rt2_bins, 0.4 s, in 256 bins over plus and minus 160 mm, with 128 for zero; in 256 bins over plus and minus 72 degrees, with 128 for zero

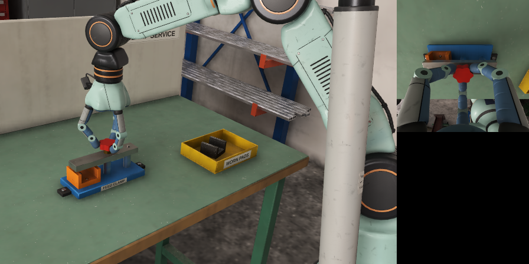R 451 279 95, -1 0 -100, -44 -90 0, 33, tips 0 -24 145, 21 12 146, -22 12 146. Base. Camera -306 719 536, 66 -63 -42, -65 -75 11

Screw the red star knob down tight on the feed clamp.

0 128 128 129 128 128 128 156 128 120 129 135 133 128 121 132 128 128 128 128
